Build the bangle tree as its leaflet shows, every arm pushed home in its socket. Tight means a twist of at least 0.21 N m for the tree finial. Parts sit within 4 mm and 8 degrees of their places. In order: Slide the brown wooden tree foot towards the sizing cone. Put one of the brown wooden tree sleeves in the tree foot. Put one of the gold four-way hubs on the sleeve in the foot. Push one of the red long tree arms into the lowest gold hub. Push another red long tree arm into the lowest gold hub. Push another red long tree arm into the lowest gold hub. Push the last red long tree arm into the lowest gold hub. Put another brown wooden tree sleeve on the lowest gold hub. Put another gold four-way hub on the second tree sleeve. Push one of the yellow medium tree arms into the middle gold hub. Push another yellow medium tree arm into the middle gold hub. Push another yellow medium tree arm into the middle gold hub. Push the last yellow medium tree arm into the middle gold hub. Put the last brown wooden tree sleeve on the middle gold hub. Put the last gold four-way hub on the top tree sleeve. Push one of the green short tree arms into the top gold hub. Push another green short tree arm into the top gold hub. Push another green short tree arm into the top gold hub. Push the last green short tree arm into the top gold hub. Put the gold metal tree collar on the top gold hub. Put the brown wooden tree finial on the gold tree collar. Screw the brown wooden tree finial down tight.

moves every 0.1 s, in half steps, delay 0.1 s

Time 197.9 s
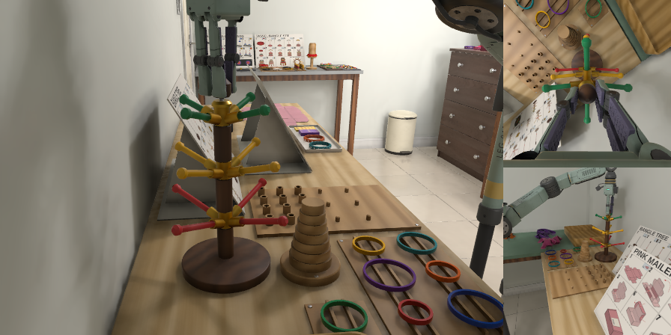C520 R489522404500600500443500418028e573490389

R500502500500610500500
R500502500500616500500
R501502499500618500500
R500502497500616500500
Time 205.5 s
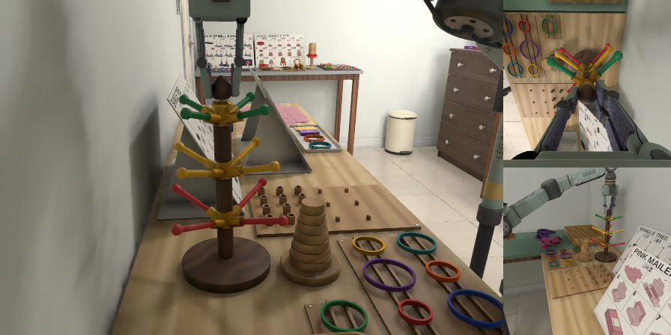C520 R489523404499600500400499500028e573493388

R500500500501616499500
R500500500500614500500
R500500500500616500500
R500500500500616500500
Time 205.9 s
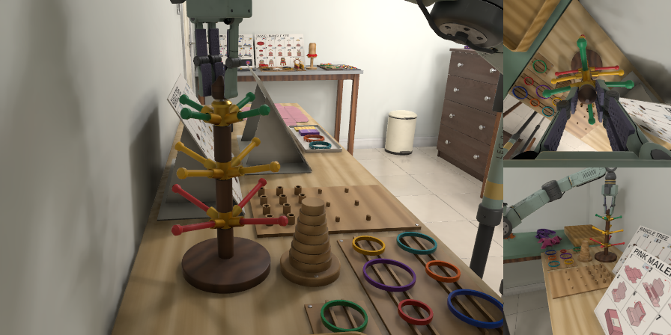C520 R489523404500600500432500573028e572495387

R500500500500614500500
R500500500500616500500
R500500500500616500500
R500500500500614500500
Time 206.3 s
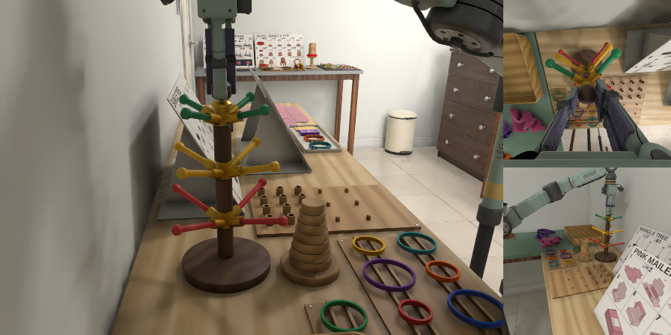C520 R489523404500600500507500600028e571496388

R500500500500616500500
R500500500500614500500
R500500500500614500500
R500500500500616500500
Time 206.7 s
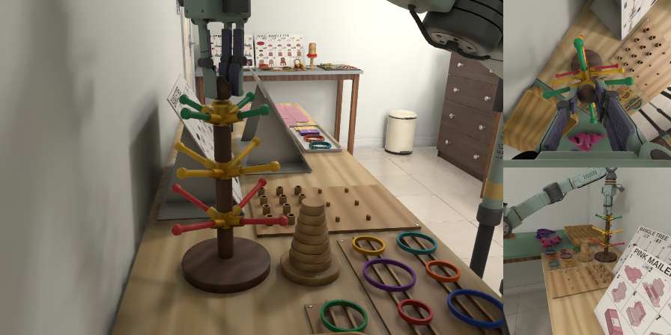C520 R489523405501600500577499564028e570497388

R499500499500614500500
R499500499500614500500
R499500499500614500500
R500500500500616500500
